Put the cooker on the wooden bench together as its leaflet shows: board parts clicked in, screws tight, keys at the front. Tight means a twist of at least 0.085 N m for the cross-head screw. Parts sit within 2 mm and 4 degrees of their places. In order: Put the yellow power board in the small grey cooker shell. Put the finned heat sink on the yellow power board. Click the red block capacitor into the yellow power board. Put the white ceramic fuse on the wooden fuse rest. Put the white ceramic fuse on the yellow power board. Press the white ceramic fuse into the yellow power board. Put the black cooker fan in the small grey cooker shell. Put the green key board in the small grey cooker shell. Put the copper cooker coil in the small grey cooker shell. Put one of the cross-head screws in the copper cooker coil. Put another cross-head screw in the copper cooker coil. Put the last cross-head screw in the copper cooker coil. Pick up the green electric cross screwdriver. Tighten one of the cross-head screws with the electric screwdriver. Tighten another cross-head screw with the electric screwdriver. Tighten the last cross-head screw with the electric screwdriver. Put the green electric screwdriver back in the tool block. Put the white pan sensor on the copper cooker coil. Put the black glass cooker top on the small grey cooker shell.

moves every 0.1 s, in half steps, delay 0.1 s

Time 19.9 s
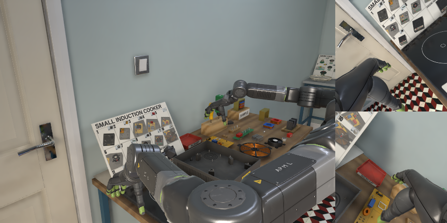C518 R566615563496600506425493566096t515488623i521606624m504606625r487607622l472604602e661572518 L474620409500600500565500424096t515512623i521394624m504394625r487393622l472396602e523560320

R511506491491508495500e494494500
hold
R504500499
hold
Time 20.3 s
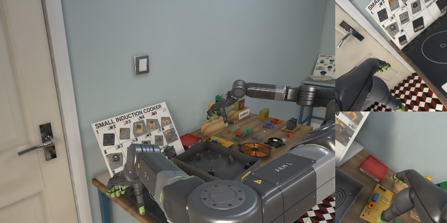C518 R568616561500600501429500570096t515488623i521606624m504606625r487607622l472604602e660571518 L474620409500600500565500424096t515512623i521394624m504394625r487393622l472396602e523560320

hold
hold
hold
hold
R506496500
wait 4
Ri499500500m500493500r500499500
Ri497500500m500467494r500480501l501492504
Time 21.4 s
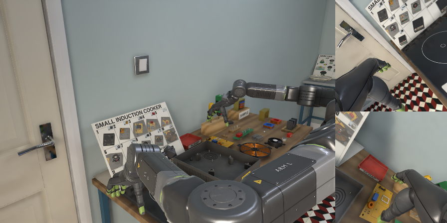C518 R568616561500600501429500570096t515488623i521606624m504606625r487607622l472604602e661571518 L474620409500600500565500424096t515512623i521394624m504394625r487393622l472396602e523560320

Ri495500500m501444473r501448487l503463506
Ri495500500m502449457r502437457l507439486
Rm502472460r502458447l506446460
Rm501492478r502486460l505473456
